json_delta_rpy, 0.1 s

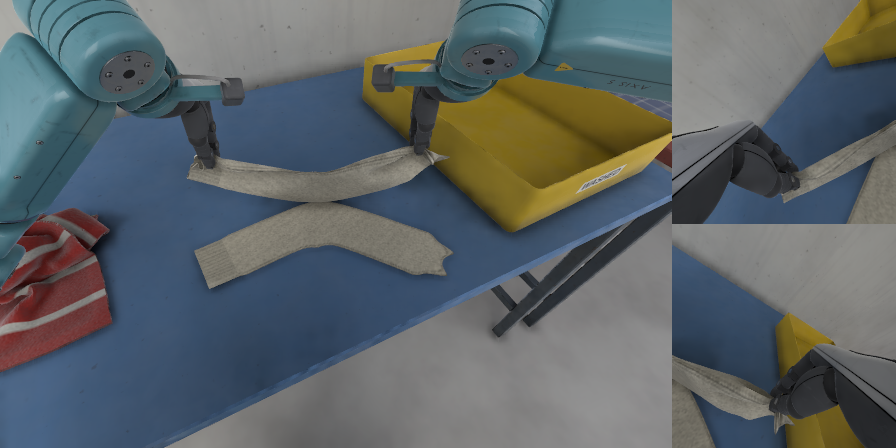R 602 -122 135, 4 0 -100, 100 -9 4, 0, tips 14 37 126, 21 49 125, 4 48 126. L 576 181 132, 4 1 -100, -98 -19 -4, 0, tips 15 -35 126, 22 -47 125, 4 -48 126. Base. Head 0 50. Camera 212 0 408, 64 0 -77, 0 -100 0

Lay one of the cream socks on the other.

{"right": {"position": {"x": -12.4, "y": -0.5, "z": -11.7}, "rotation": {"roll": 0.0, "pitch": 1.8, "yaw": 0.0}}, "left": {"position": {"x": -12.5, "y": -1.4, "z": -11.4}, "rotation": {"roll": -0.7, "pitch": 1.2, "yaw": 0.0}}}
